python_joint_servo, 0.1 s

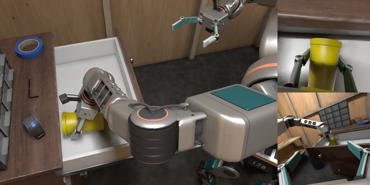R joints 75 44 -69 143 30 -33 -122, 474 52 255, 34 94 -7, 93 -34 -9, 144. L joints -47 125 48 97 -129 68 66, 713 489 35, 37 25 -89, 57 -82 0, 83. Torso joints 135. Camera 244 809 860, 32 -54 -78, -86 -50 0
right.servo_j([1.315, 0.767, -1.204, 2.493, 0.532, -0.585, -2.122])
right.gripper.move(0.144)
left.servo_j([-0.815, 2.181, 0.831, 1.693, -2.248, 1.183, 1.156])
left.gripper.move(0.083)
torso.move(0.135)

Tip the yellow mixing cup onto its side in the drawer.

left.servo_j([-0.815, 2.189, 0.828, 1.687, -2.247, 1.189, 1.153])
left.gripper.move(0.123)
